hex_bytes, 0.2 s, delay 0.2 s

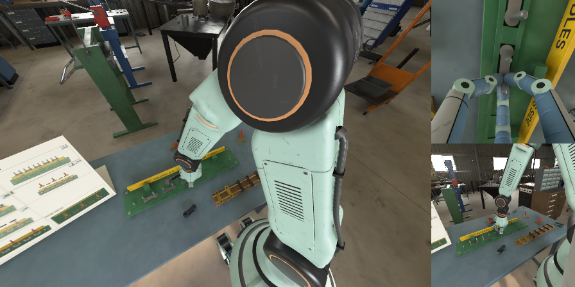R -112 609 281, -13 98 14, -11 -15 98, 2, tips 0 -9 146, 8 5 146, -8 4 145. Base. Head -28 52. Camera 643, 0 79 62, 100 0 0

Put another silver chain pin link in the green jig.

8098037FF9277837F5FFF800800800800800800800800800800800800800800
